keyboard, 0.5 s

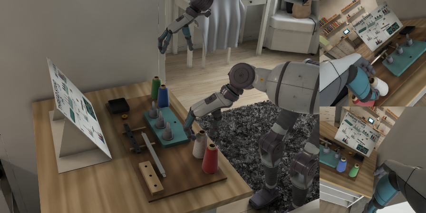R 80 604 1444, -1 100 0, -98 -1 -21, 119, tips 21 -14 152, 30 130 154, 6 130 155. L 149 690 897, 0 100 0, 99 0 16, 50, tips 21 -24 153, 34 -94 155, 9 -94 155. Camera 807, 0 54 84, 100 0 0

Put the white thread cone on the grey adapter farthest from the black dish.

L> f12 x6 thumb 0 -3 0 index 0 3 0 middle 0 3 -1
